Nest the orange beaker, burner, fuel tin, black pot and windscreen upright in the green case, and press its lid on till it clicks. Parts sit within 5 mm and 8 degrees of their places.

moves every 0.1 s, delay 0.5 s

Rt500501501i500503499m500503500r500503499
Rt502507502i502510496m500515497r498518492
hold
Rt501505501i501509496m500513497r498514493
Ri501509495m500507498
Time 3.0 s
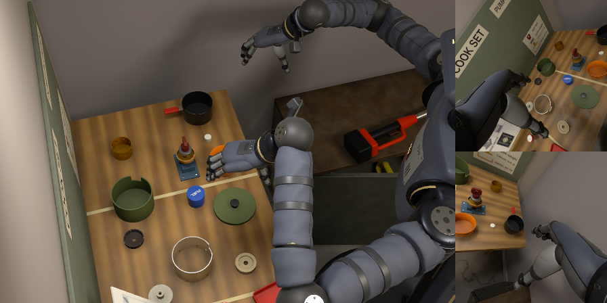C554 R528798537500600500404500529096t515488623i521606624m504606625r487607622l472604602e607787576 L510776434500600500596500471096t515512623i521394624m504394625r487393622l472396602e535756351

Ri501509495r500502499
Ri501508495
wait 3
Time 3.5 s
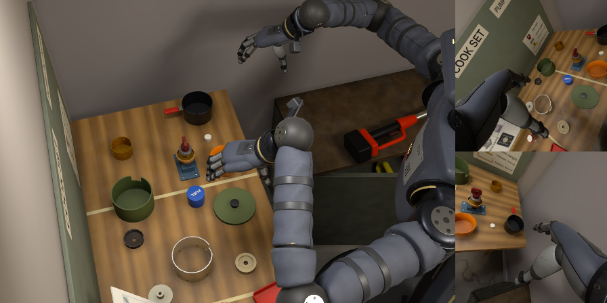C554 R528798537500600500404500529096t517495625i523616620m504623622r485625614l472604602e607787576 L510776434500600500596500471096t515512623i521394624m504394625r487393622l472396602e535756351

B500500501
B503500510
B508500525
R498500499 L499500499 B514501542
L497501497 B518501555
R497501497 B522501564
B523501569
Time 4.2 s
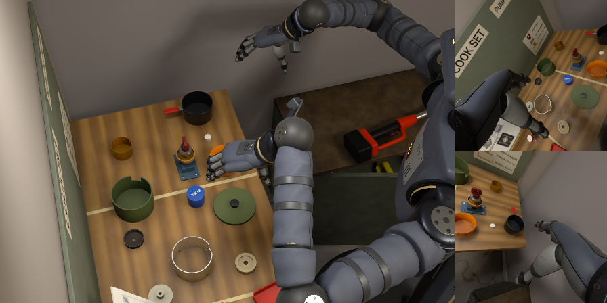C554 R528798537500600500404500529096t516495625i524624615m504625621r485626613l472604602e607787576 L510776434500600500596500471096t515512623i521394624m504394625r487393622l472396602e535756350

L501500500 B524502571
B522501568
R500499499 B520501560
B516501548
R502499501 B512501535
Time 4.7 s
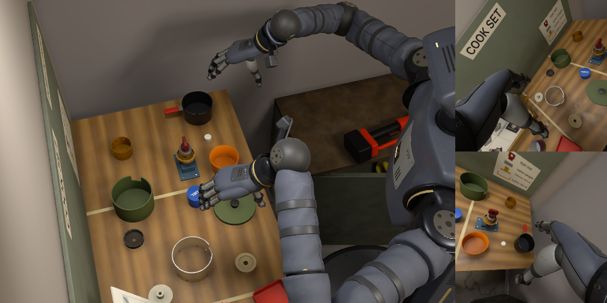C554 R507798520500600500401500514096t516495625i524624615m504625621r485626613l472604602e578787571 L505776415500600500599500486096t515512623i521394624m504394625r487393622l472396602e544756337

L501499502 B506500518
R502499503
R502500504 L501499503
hold
R500500500 L500500500
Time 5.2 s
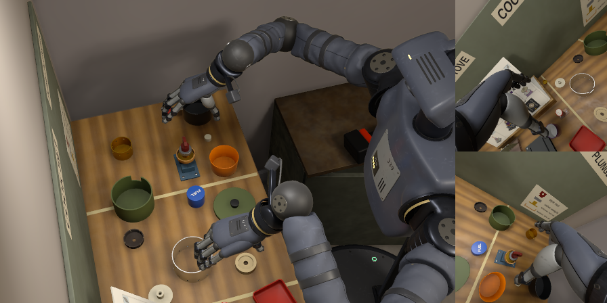C554 R481798489500600500400500490096t516495625i524624615m504625621r485626613l472604602e539787555 L504776386500600500600500510096t515512623i521394624m504394625r487393622l472396602e561756320

hold
hold
hold
R501500500
R501502496
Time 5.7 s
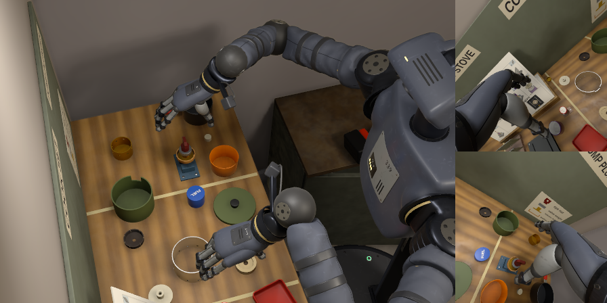C554 R479798485500600500401500487096t516495625i524624615m504625621r485626613l472604602e535787553 L505776384500600500599500513096t515512623i521394624m504394625r487393622l472396602e563756318

R501506491500501500500
R501511482500502500500
R501516474500503500500
R502521464500504500500
R503526457500505500500
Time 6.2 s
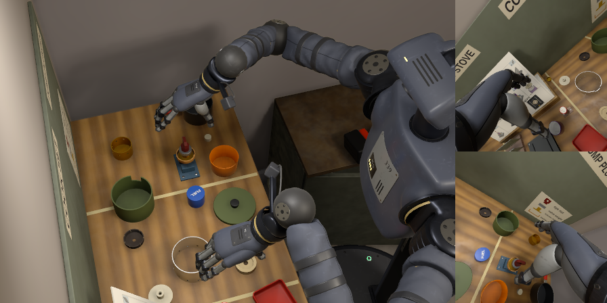C554 R479798485500600500401500487096t516495625i524624615m504625621r485626613l472604602e535787553 L505776383500600500599500513096t515512623i521394624m504394625r487393622l472396602e563756318

R504528453500506499500
R504528452500506499500
R504528451500507500500
R504529451500507500500i500501499e488513455
R504529451500507500500
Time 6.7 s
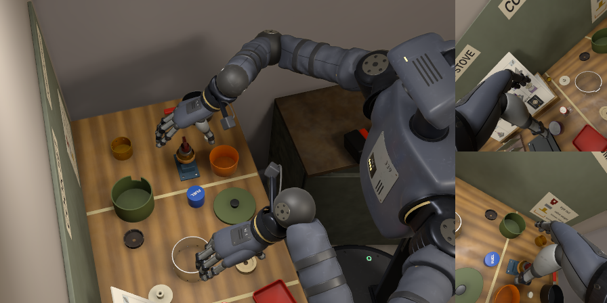C554 R480803476500600500400500491096t516495625i524624615m504625621r485626613l472604602e529791545 L505776383500600500599500513096t515512623i521394624m504394625r487393622l472396602e563756318

R503528451500506500500
R504527452500506500500
R504525454500506500500e496503458
R504521461500504500500e495495466
R502516469499503500500e498497473
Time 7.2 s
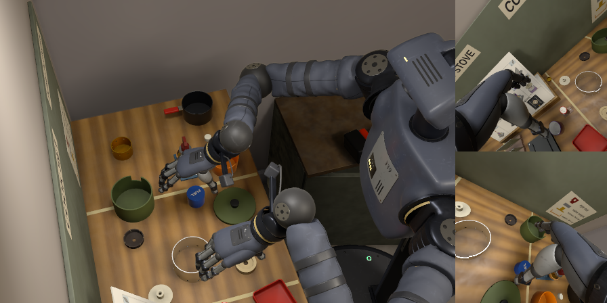C554 R482820448501600500400501503096t516495625i524624615m504625621r485626613l472604602e521800522 L505776383500600500599500513096t515512623i521394624m504394625r487393622l472396602e563756318

R502511479499502500500e501501480
R501507487
R501503494
hold
hold
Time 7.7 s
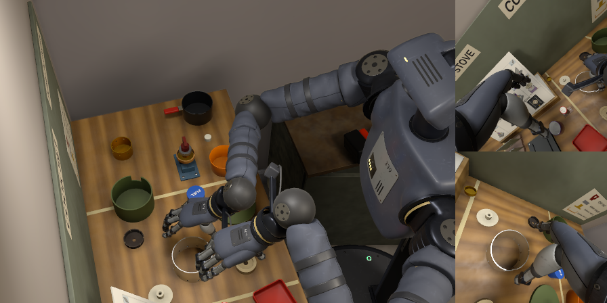C554 R484834424502600500401502514096t516495625i523622617m504625621r485626613l472604602e519803499 L505776383500600500599500513096t515512623i521394624m504394625r487393622l472396602e563756318

hold
hold
R499503500500501500500t500494499i500503499
R499508500
R499512500i500502499
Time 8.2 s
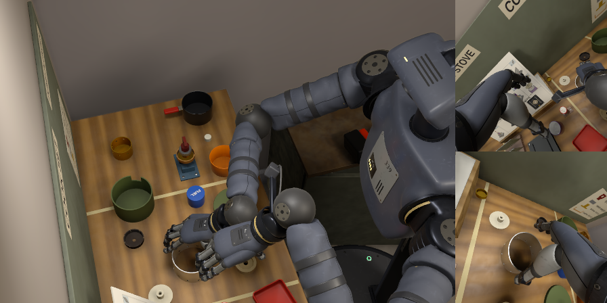C554 R485837417502600500401502516096t516495625i523622617m504625621r485626613l472604602e519804492 L505776383500600500599500513096t515512623i521394624m504394625r487393622l472396602e563756318

R499513501t500500499i500502499
R499511501t500501500
R500508501
Rt499497499i500501499
hold
Ri500502499
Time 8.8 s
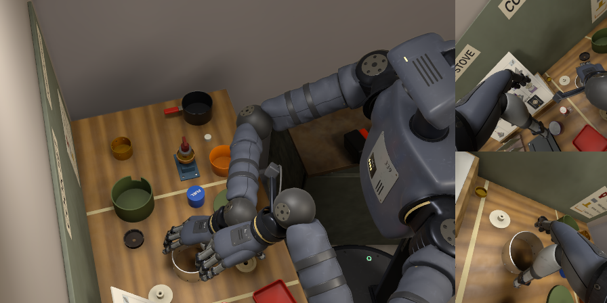C554 R484839417502600500401502517096t516490624i524624615m504625621r485626613l472604602e520805492 L505776383500600500599500513096t515512623i521394624m504394625r487393622l472396602e563756318

R500500500t500498500
Rt499494498m500495502
Rt500504501i500499500m500493503
Rt501503501i500499501m500493503
Rt502511503m500493502
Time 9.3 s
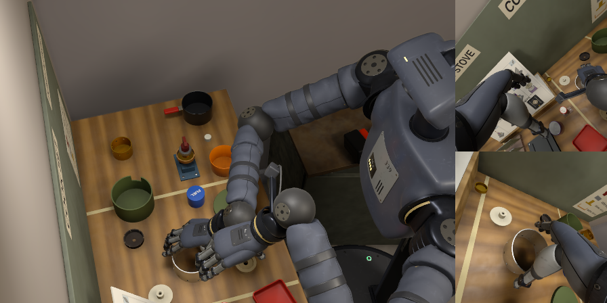C554 R484844417502600500401502517096t516489623i523624615m504625621r485626613l472604602e521806493 L505776383500600500599500513096t515512623i521394624m504394625r487393622l472396602e563756318

Rt502513503m500493502
Rt501513503m500493502
Rt501512503i500501500m500493502
Rt501510502m500493502
Rt499513502i500501499
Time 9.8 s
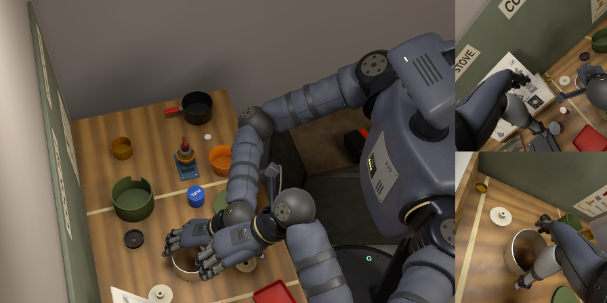C554 R484844417502600499401502517096t515489623i524625614m504619624r485626613l472604602e521807493 L505776383500600500599500513096t515512623i521394624m504394625r487393622l472396602e563756318

Rt498515502
Rt498516501
Rm500491502
Rt499512501i500503498m500489502
R500499500m500487503
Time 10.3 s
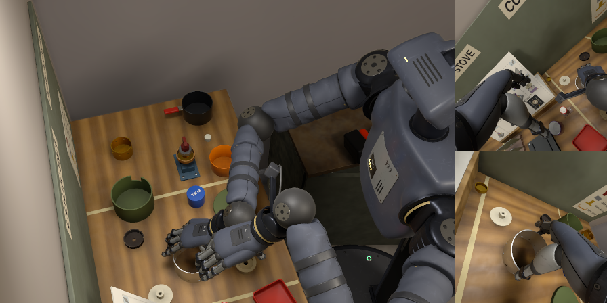C554 R484844417502600499401502517096t517501627i524625614m504612626r485626613l472604602e521806493 L505776383500600500599500513096t515512623i521394624m504394625r487393622l472396602e563756318

R500495500
R500490500
R499483502500498500500
R496477505500495500500
R488474514500489500500
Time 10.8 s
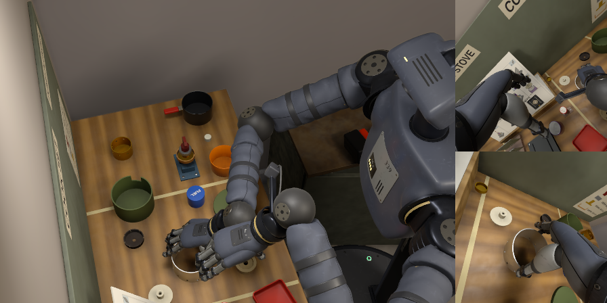C554 R484844417502600499401502517096t517506627i523624615m503616625r485626613l472604602e521806493 L505776383500600500599500513096t515512623i521394624m504394625r487393622l472396602e563756318

R480474523500483500500e492481534
R473476533500478500500
R468478538500474500500
R467482540500472500500
R467485540500471500500
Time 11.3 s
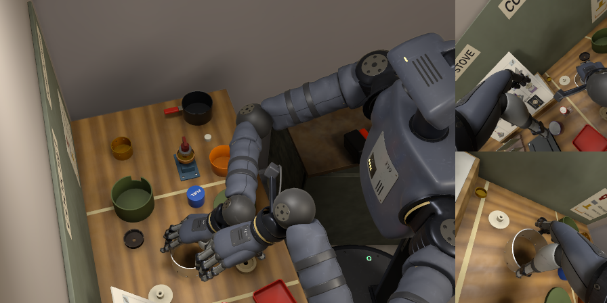C554 R483837418502600500401502513096t517506627i523626614m502615625r485626613l472604602e519804494 L505776383500600500599500513096t515512623i521394624m504394625r487393622l472396602e563756318

R466489540500471500500
R465492541500471500500
R465497541500473501500
R467501539500475501500
R472505533500479500500
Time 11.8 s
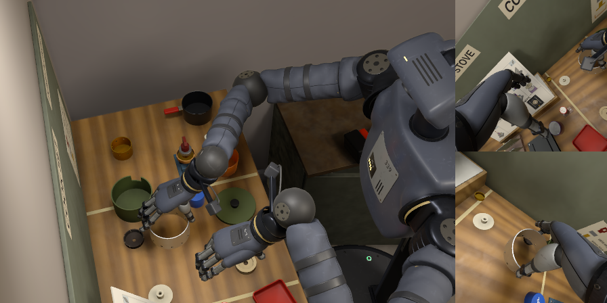C554 R469825435502600501404502472096t517506627i523626614m502615625r486626613l472604602e518795516 L505776383500600500599500513096t515512623i521394624m504394625r487393622l472396602e563756318

R478506526500484501500
R486507517500490501500
R492505511500495501500
R497503505
R499501501500499500500
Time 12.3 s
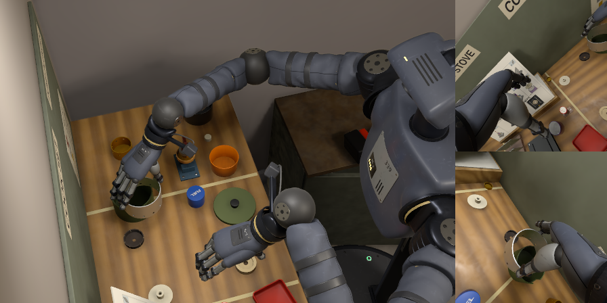C554 R450822456502600502430503429096t517506627i523626614m502615625r486626613l472604602e520790529 L505776383500600500599500513096t515512623i521394624m504394625r487393622l472396602e563756318

hold
hold
R500500500501499499500
R500502500501498499500
R500504500
